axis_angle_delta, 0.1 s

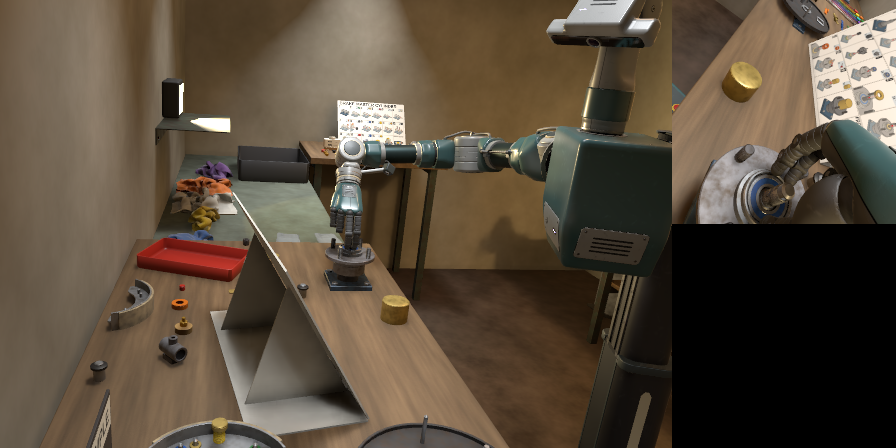R 499 -275 112, 0 1 -100, -19 98 1, 35, tips 14 22 126, 24 72 127, 6 71 127, -10 40 66, -22 39 60. Base. Camera 343 1030 555, 14 -95 -29, -98 -17 8

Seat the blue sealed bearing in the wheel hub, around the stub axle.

position: -0.1 0.0 0.1; rotation: 0.95 -0.29 -0.07 0.1; gripper: 3.2; thumb: 0.1 0.2 -0.1; index: 0.0 -0.4 -0.1; middle: 0.0 -0.3 -0.1; ring: 0.0 0.0 0.0; little: 0.0 0.0 -0.1
